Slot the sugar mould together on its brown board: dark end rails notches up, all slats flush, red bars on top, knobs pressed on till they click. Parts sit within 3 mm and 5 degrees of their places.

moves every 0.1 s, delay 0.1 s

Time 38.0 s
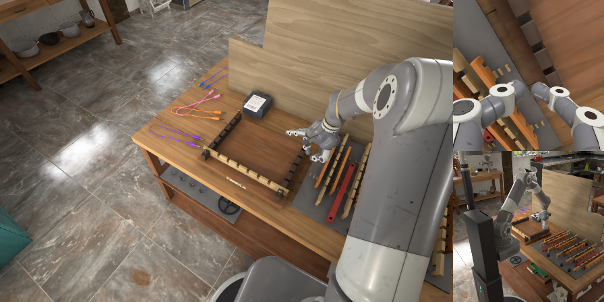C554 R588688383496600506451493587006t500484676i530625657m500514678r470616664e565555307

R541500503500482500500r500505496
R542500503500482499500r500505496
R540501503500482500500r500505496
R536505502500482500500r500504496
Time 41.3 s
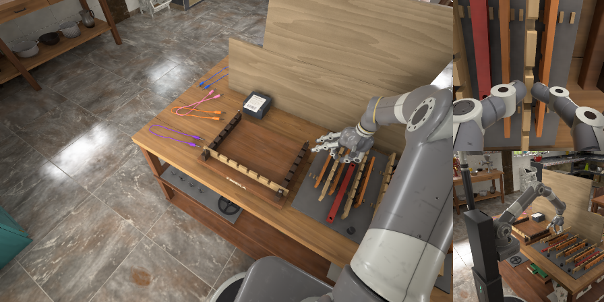C554 R619696385494600504416493554004t500485675i530607670m500513678r470607670e589569310

R475475501499511501500
R472487501499516501500
R467495501499518500500i500499500r500496502e473489501
R463498501500518500500e471489501
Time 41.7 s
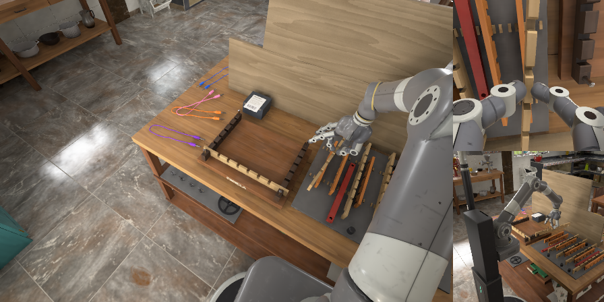C554 R611684386494600505424493564004t500485675i530600675m500513678r470599674e581560307

R461499501500518500500
R462499500500518500500i500498501r500498501
R462500500500517500500
R462500501500517500500
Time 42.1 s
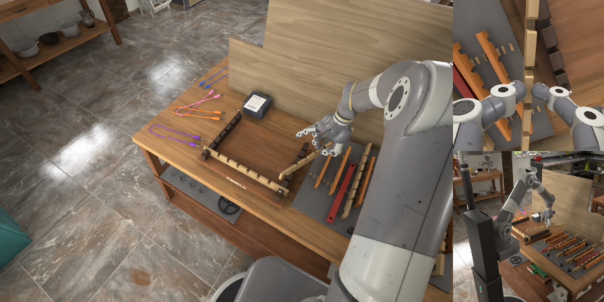C554 R594683386496600506445493583004t500485675i530599675m500513678r470596676e569555306

R462500501499518500500
R462499501500518500500
R462499501500517500500
R461500500500517500500
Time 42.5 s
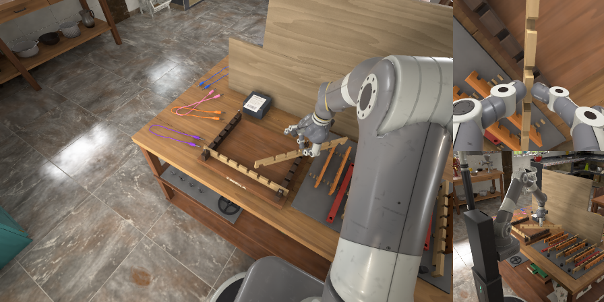C554 R575683386498600507472493596004t500485675i530597676m500513678r470595676e557553306

R462500501500518500500
R461499501500518501500
R462499501500518501500
R462500501500518500500
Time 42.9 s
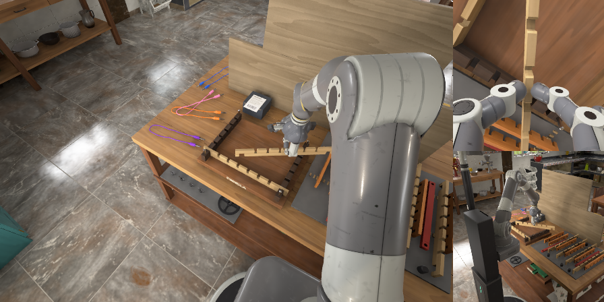C554 R558683386500600507499493600004t500485675i530597676m500513678r470595676e546552306

R461500501500518500500
R461500501500518500500
R462500500500518500500
R463500500500517500500
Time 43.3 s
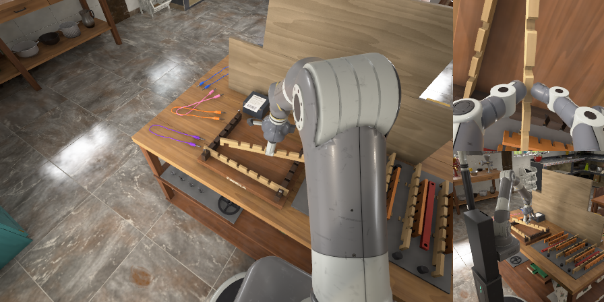C554 R541683387502600507527493596004t500485675i530597676m500513678r470595676e534553305

R467502501500516500500
R473507501500515500500
R482515500500509500500
R489519501500503500500e487512507
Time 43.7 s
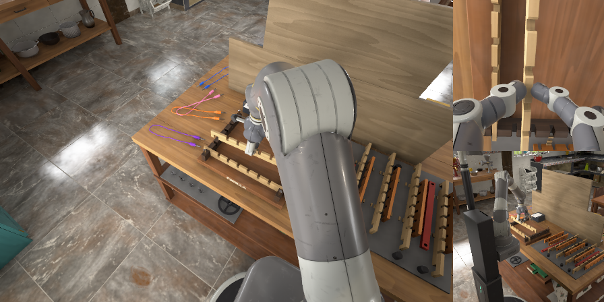C554 R527685387504600506551493586004t500485675i530597676m500513678r470595676e524556304

R494518500
R498513500501500500500
R500506499
hold
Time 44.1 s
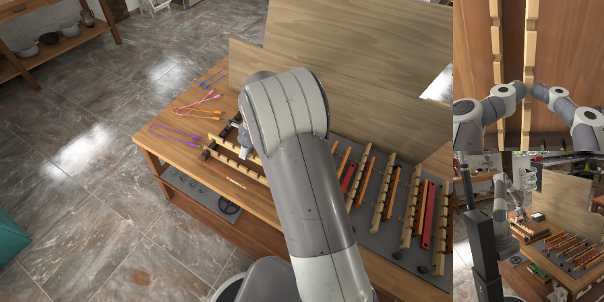C554 R524693387504600506553493584004t500485675i530597676m500513678r470595676e520560307

R500499500
hold
R501500500
R500504500
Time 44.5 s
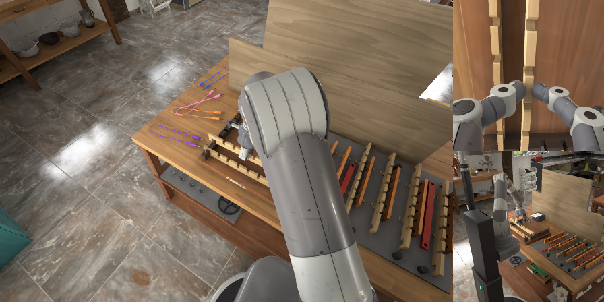C554 R524693387504600506553492584004t500485675i530597676m500513678r470595676e520560307

R500509500501501500500
R500511500
R500510499
R500510499
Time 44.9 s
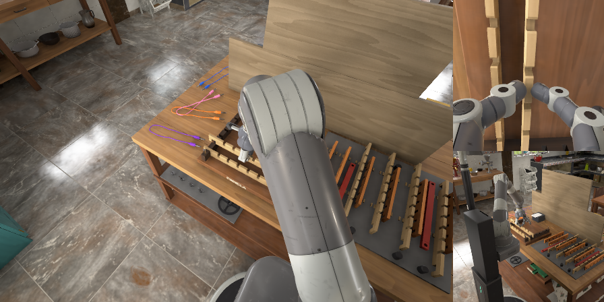C554 R524697387504600507554492584004t500485675i530597676m500513678r470595676e519561308

R500510500
R501510500
R501510500
R500511500
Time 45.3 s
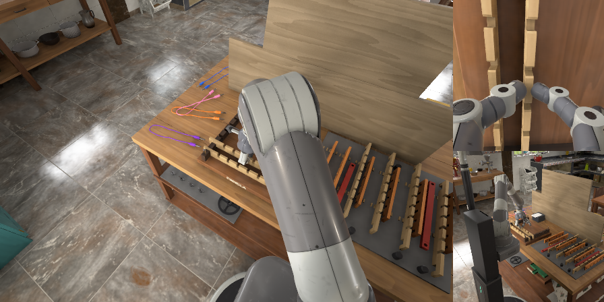C554 R524701387504600507554492584004t500486675i530597676m500513678r470595676e519564310

R500509500
R500505500
hold
hold
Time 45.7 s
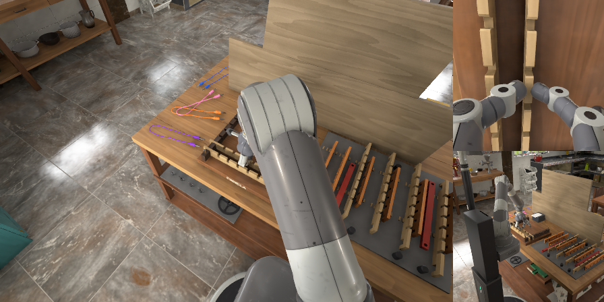C554 R524705387504600507554492584004t500486675i530596676m500513678r470595676e519566312

Rt500510496i500499500m500484493
R500499500t500503499m500494498
R500498500t500499500i500501500m500501500
R500497500t500498500i500501500m500502500
R500490500t500497500m500503500
R501480499t500501499m500499499
R507469499500499500500t500501500i500506497m500498500r500507497
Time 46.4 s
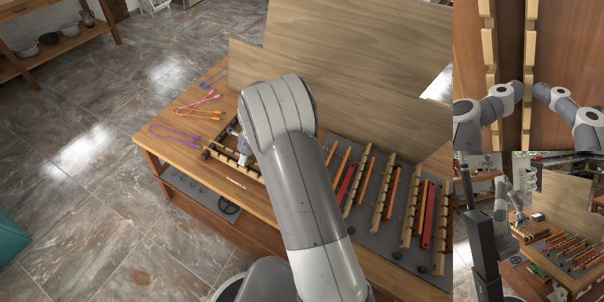C554 R524704387504600507554492584009t500483676i530597676m500515678r470595676e519565311

R515465498499497500500t500501500i500515491m500498500r500517491
R526473496499491500500i500520487r500518489
R535485495500485500500i500519487m500501500r500514491
R543494494500482500500i500513490m500501500r500512491
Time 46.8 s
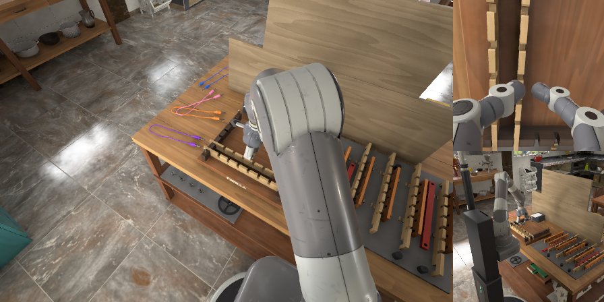C554 R530690386504600507548492587007t500484676i530610669m500514678r470609669e525557306

R547499493499481500500i500508494r500511491
R548501493499482500500i500503497
R548500494500482500500i500504496
R548500493500482500500i500502498r500502498
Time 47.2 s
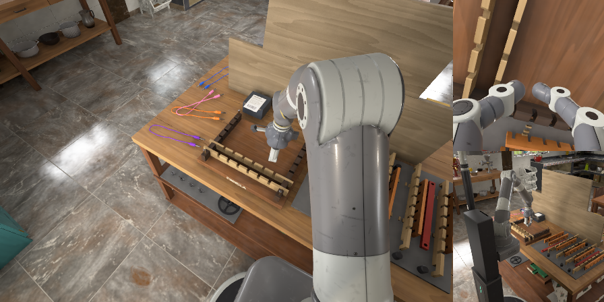C554 R550688383502600508522492597008t500484676i530622659m500515678r470622659e539553305

R548500492500482500500
R547499493500482500500r500501499
R547499494500482500500
R548500494499482500500
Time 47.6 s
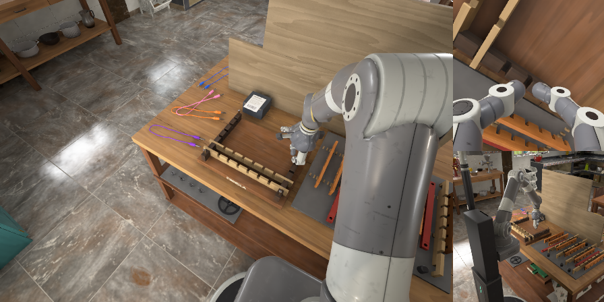C554 R571688380499600508494492599008t500484676i530624657m500515678r470624657e554552305

R548501493499482500500
R548500493500482500500e528504498
R548500493500482500500
R548500493500482499500
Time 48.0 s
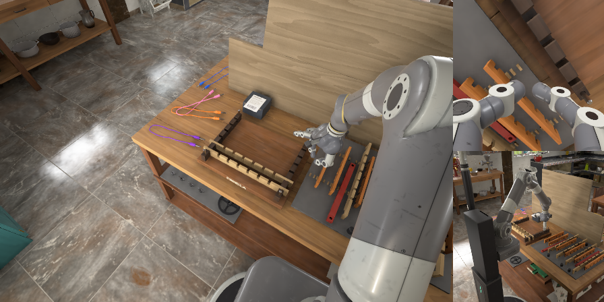C554 R589688378497600507469493595008t500484676i530624657m500515678r470624657e568553304

R548500493500482500500
R548500493500482500500
R548500493500482500500
R547500494500482500500
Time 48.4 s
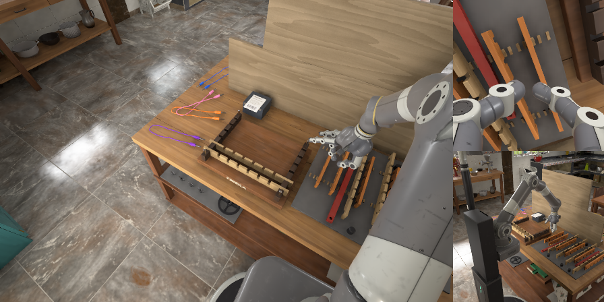C554 R613688375495600506441493581008t500484676i530624657m500515678r470624657e582557303

R546501493500483500500
R542506494500483500500
R536512495500483499500
R526522497500489499500
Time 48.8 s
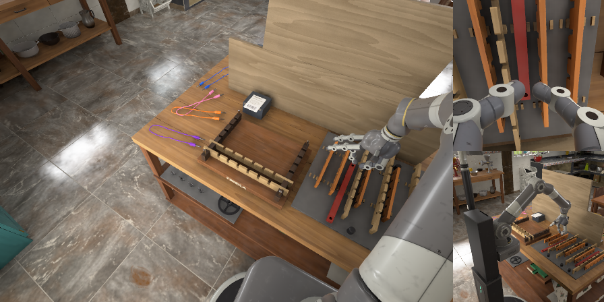C554 R633689372494600504422492562008t500484676i530624657m500515678r470624657e595563301

R516529498
R507525499
R502515499
hold
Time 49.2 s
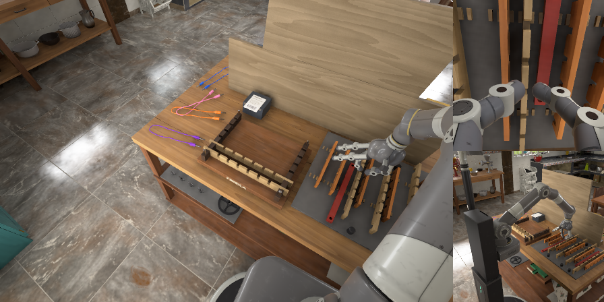C554 R641700371494600503416493554008t500484676i530624657m500515678r470624657e602571303

R500501500
hold
R500500500
R500501500
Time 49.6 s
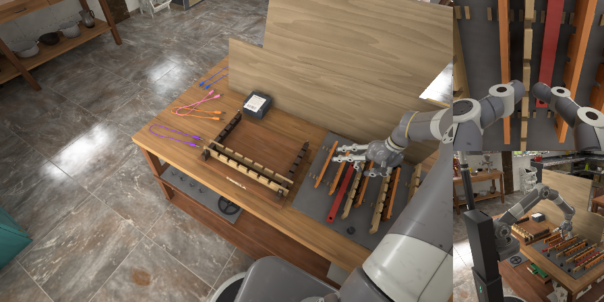C554 R641701371494600504416493554008t500484676i530624657m500515678r470624657e602572304

R500508500
R500514500
R500514500
R500510500
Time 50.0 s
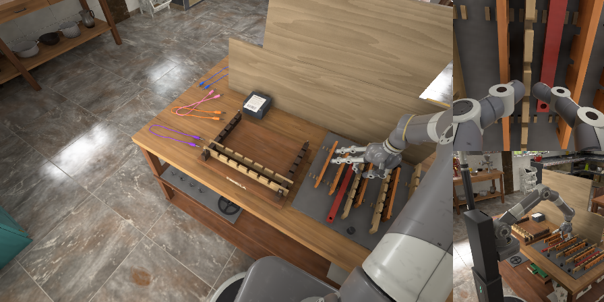C554 R641705371494600503416493554008t500484676i530624657m500515678r470624657e603574304

R500508500
R500507500
R500505500
Rt500499500
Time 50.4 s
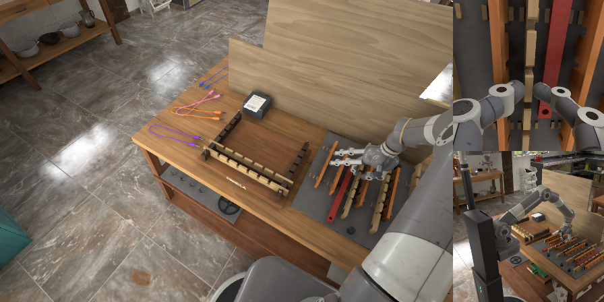C554 R642709371494600504416493554008t500484676i530624657m500515678r470624657e604576305

Rm500499500
Rt500502499m500497499
Rt500508498i500496504m500489496r500495504
Rt500513495i500493506m500482492r500493506
Rt500514494i500493506m500480490r500492506
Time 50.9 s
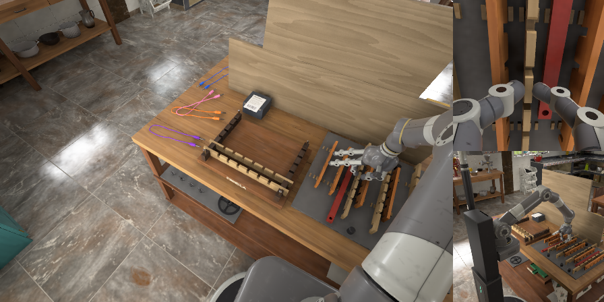C554 R642709371494600504416493554007t500484675i530624658m500514678r470624658e604577306

R500498500i500492506m500479490r500492506
R500490500i500492506m500480491r500492506
R500480500i500492506r500492505
R500467500i500492505r500492505
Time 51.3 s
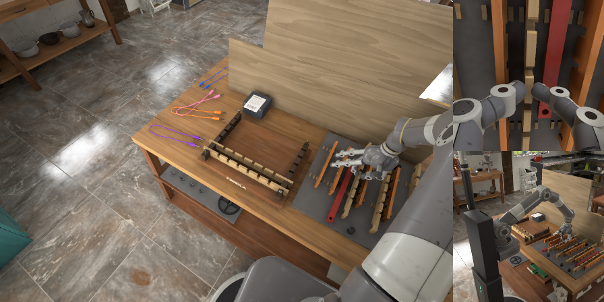C554 R641708371494600504416493554004t500486675i530614665m500513677r470614665e604576305

R498458500i500492505r500492505
R490456503500502500500i500494504r500492505
R480462505500506501500i500493504r500492505
R471475507500511501500i500496502r500491504e475481499
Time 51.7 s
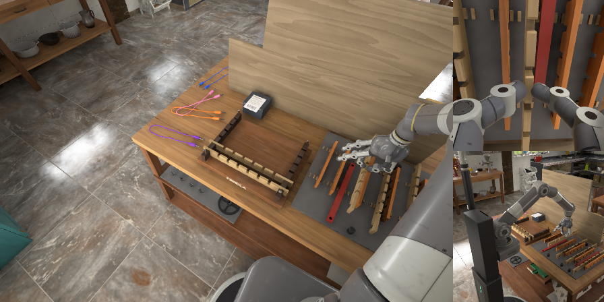C554 R640691372495600504417493555004t500486675i530605672m500513677r470604672e599566301

R465487508500516500500e473485504
R459495509499518500500i500498501r500496502
R457498510499518500500i500497501
R456500510500518500500
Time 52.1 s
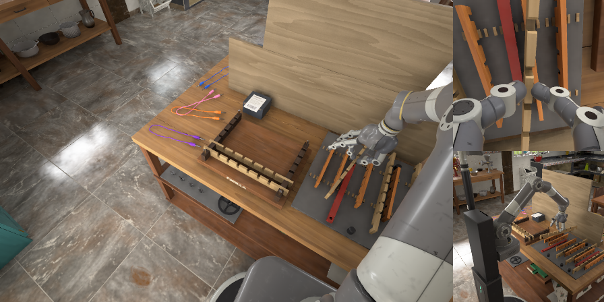C554 R625684375495600505431493572004t500486675i530601674m500513677r470595676e588558301

R455500511500518500500
R455499511500517500500i500496501
R455499510500517501500
R455500510500518501500
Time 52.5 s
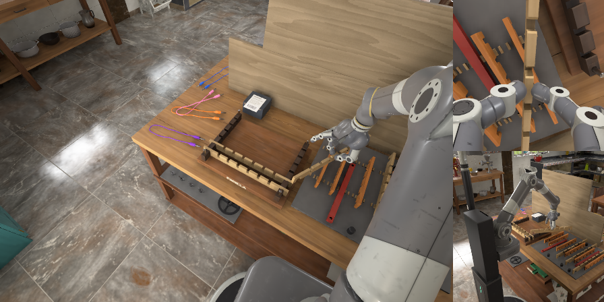C554 R605683380497600507453493588004t500486675i530597675m500513677r470595676e576555303

R455499510500518500500
R455499510500518500500
R455499510500518500500
R455500510500518500500
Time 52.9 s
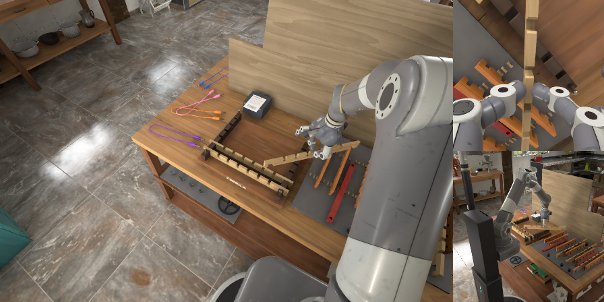C554 R585683384498600507479493598004t500486675i530594676m500513677r470595676e563553305

R455500511500518500500
R455500511500518500500
R455500510500518500500e467504505
R456499510500518500500e466505504
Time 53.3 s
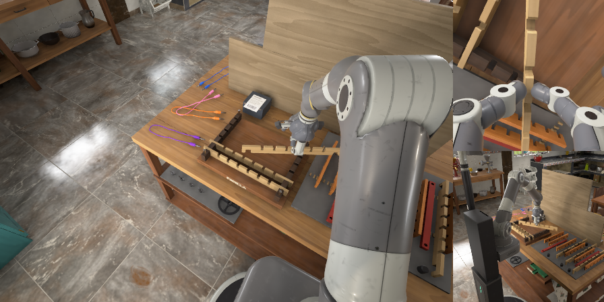C554 R565683388500600507507493599004t500486675i530594676m500513677r470595676e550554307

R455499511500517500500
R455500510500517500500
R457500510501518500500
R461503509501517500500
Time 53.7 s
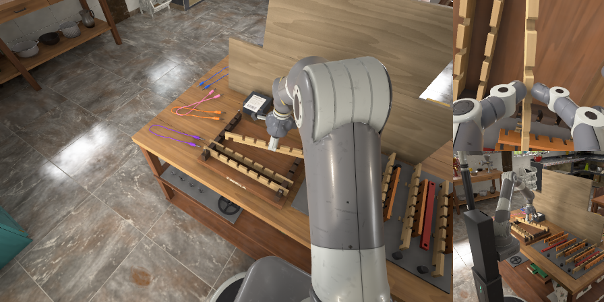C554 R545684393503600507534493594004t500486675i530594676m500513677r470595676e536557309

R468507507500514500500
R478514505500509501500
R489520503
R496518501
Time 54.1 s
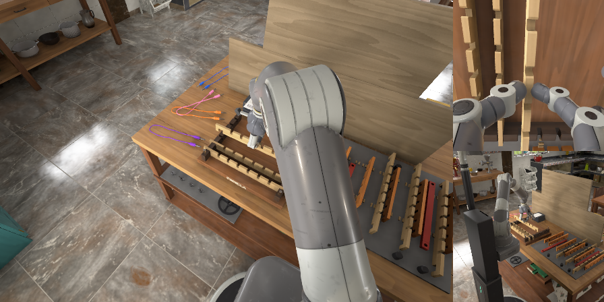C554 R531687396504600506553493585004t500486675i530594676m500513677r470595676e526561311

R499512500
R500506499
hold
hold
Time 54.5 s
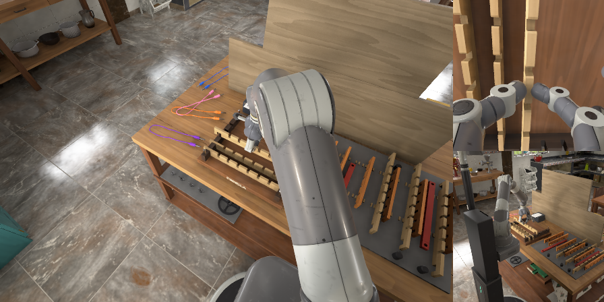C554 R530693396503600506553493584004t500486675i530594676m500513677r470595676e525565313

hold
R500499500500501500500
R500500500
R500504500501500499500
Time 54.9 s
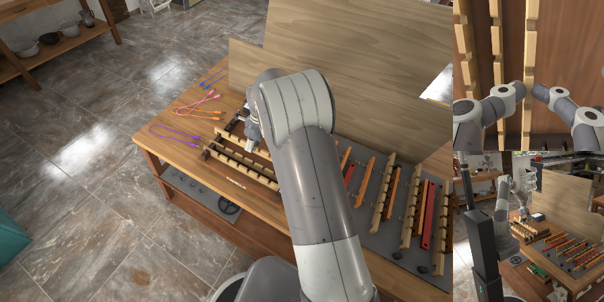C554 R530693396503600506554493584004t500486675i530594676m500513677r470595676e525564313

R500508500501500499500
R500510499
R500510500
R500511500
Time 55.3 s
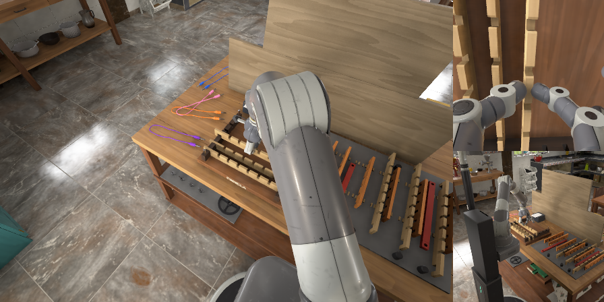C554 R530697396504600507554492584004t500486675i530594676m500513677r470595676e524566314

R500511500
R500510500
R500510500
R499510500
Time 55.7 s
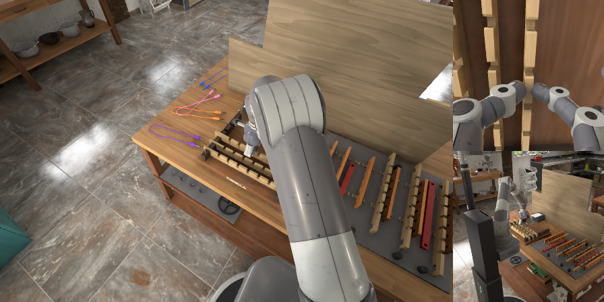C554 R530701396504600507554492584004t500486675i530594676m500513677r470595676e524568316

R499510500
hold
R500501500
hold
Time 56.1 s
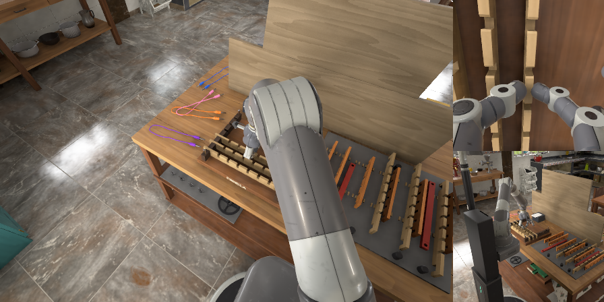C554 R530705396504600507554492584004t500486675i530594676m500513677r470595676e524571317

hold
R500499500t500510496m500485494
Rt500503499m500495498
R500498500t500499500m500501500
R500496500t500498500m500502500
R500490500t500497500m500503500
R501482499t500499500i500525486m500499500r500521487
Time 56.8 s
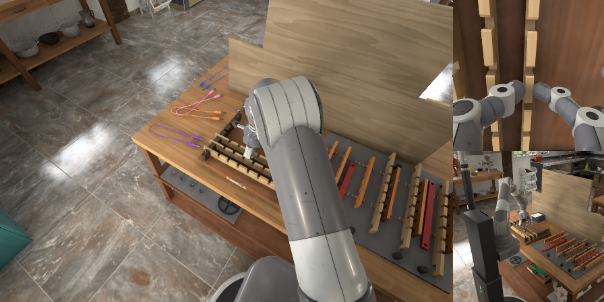C554 R530704396504600507554492584008t500484675i530594676m500515678r470595676e524570317

R506471497t500503499i500530482m500495498r500529481
R514465496500498500500t500508497i500518489m500487495r500519488
R527472492500492500500t500501500i500510491m500498500r500513490
R538484488499486500500t500505499i500500499m500493498r500501500
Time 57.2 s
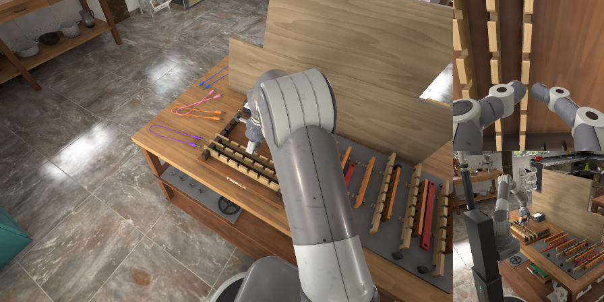C554 R533692396504600508553491585002t500486674i530619662m500511676r470619662e527563312

R545493486499483500500t500496502i500505495m500506503r500505496
R549498485499483500500i500504497
R550500485500483500500i500503498
R550500485500484500500i500502499r500502498
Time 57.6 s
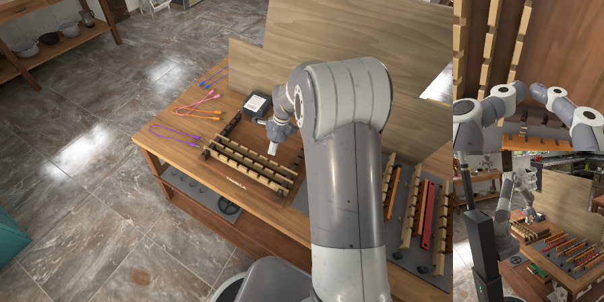C554 R548688391503600508534492594001t500486675i530622659m500510677r470623659e540556309

R550500485499484500500
R550500485499483500500e530496495
R550500485500483500500r500503497
R550500484500484500500
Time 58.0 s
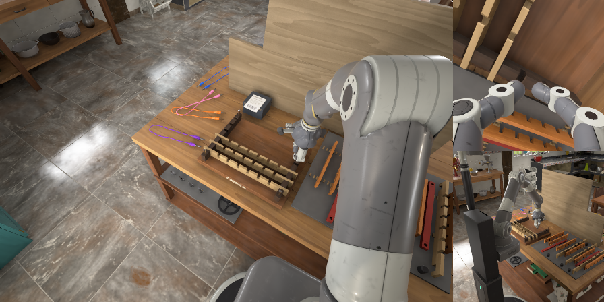C554 R571688384501600508509492599008t500483676i530625656m500514678r470622659e554553307

R550500485500484500500
R550500485500483500500
R550500485499483500500
R550500485499484500500
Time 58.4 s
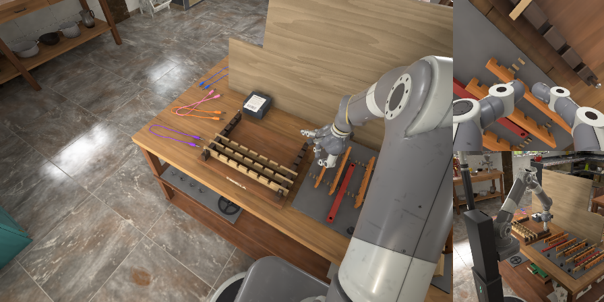C554 R596688377498600508480492598008t500483676i530625657m500514678r470622659e569553303

R550500485500484499500
R550500485500483499500
R549500485500483500500
R550500485500484500500
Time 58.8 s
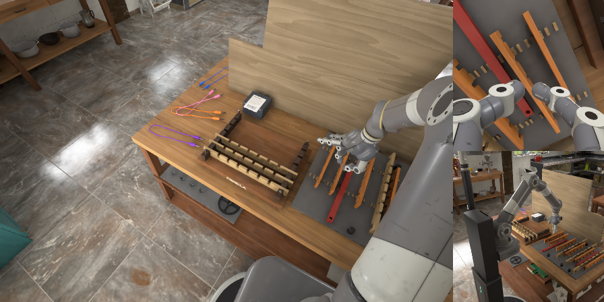C554 R618688371497600507455493589008t500483676i530625657m500514678r470622659e583555300

R550500485500484500500
R549500485500483500500
R550500485500483500500
R549501485500484500500
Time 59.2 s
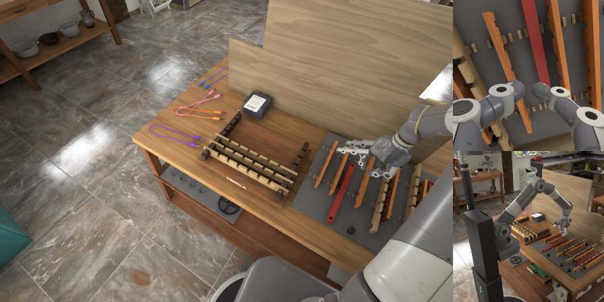C554 R637688365495600506437492577008t500483676i530625657m500514678r470622659e597560296

R545507486500484499500
R539514489500484499500e522521499
R527523492500490499500
R514528496
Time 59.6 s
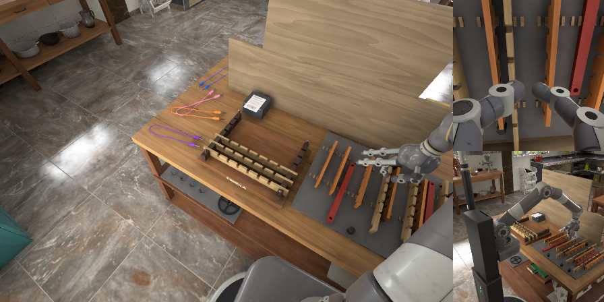C554 R660691358494600504417493556008t500483676i530625657m500514678r470622659e609568294

R505523498
R501513500
R500505500
R499501500500500500500
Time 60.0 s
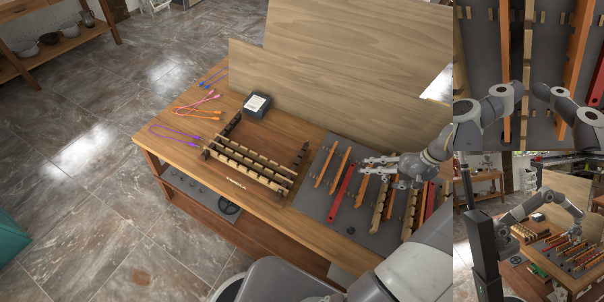C554 R664700357494600504416493554008t500483676i530625657m500514678r470622659e613575295

hold
R500500500
R500501500
R500508500
R500515500
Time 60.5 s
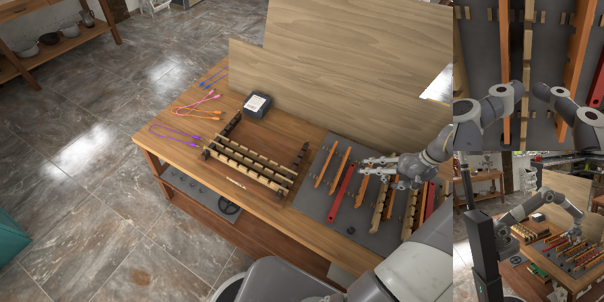C554 R664702357494600504416493554008t500483676i530625657m500514678r470622659e613575295

R500514500
R500510500
R500508500
R500507500
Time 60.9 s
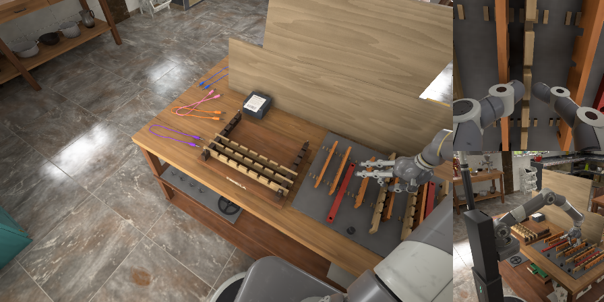C554 R664707357494600504416493554008t500483676i530625657m500514678r470622659e615578296

R500504500
hold
Rt500502499m500497499r500502498
Rt500508497i500497503m500488495r500499500
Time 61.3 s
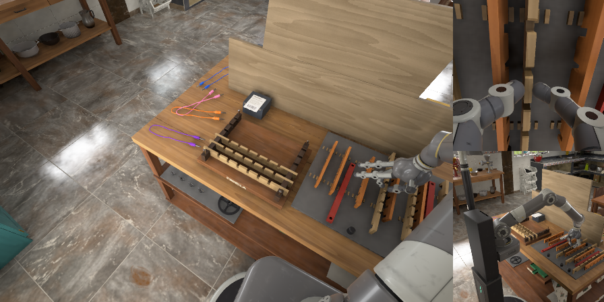C554 R664709357494600504416493554009t500483676i530625657m500515678r470622659e615579297

Rt500513495i500493506m500481492r500496503
Rt500514494i500491508m500479490r500493505
R500499500i500492506m500480491r500494504
R500491500i500492506r500496503
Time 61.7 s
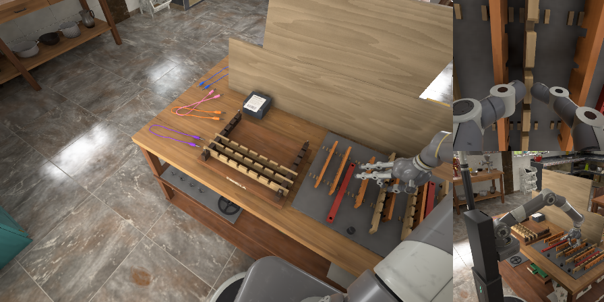C554 R664709357494600504416493554005t500485675i530619662m500513677r470614666e615579297

R500480500i500492506
R499466500i500492505r500501499
R497456501500501500500i500493505
R489455504500504500500
